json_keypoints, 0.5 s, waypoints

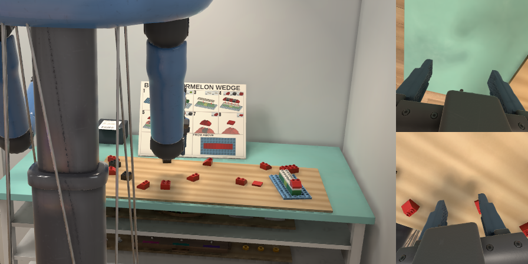R 496 -247 98, 0 -1 -100, 54 -84 0, 53. L 508 194 112, 0 0 -100, 0 -100 0, 94. Base. Camera -1308 -228 767, 95 -5 -31, -4 -100 4
{"right": {"points": [496.7, -245.7, 217.9, 476.5, -215.7, 97.7, 516.3, -277.4, 98.0]}, "left": {"points": [508.0, 193.6, 232.3, 508.0, 136.8, 112.2, 508.0, 250.8, 112.4]}, "base": [0.0, 0.0, 0.000]}

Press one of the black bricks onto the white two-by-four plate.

{"right": {"points": [568.6, -53.5, 197.3, 541.6, -28.4, 77.4, 595.0, -78.8, 77.3]}, "left": {"points": [508.1, 193.8, 232.2, 508.0, 136.8, 112.2, 508.1, 250.8, 112.3]}, "base": [0.1, 0.1, 0.000]}
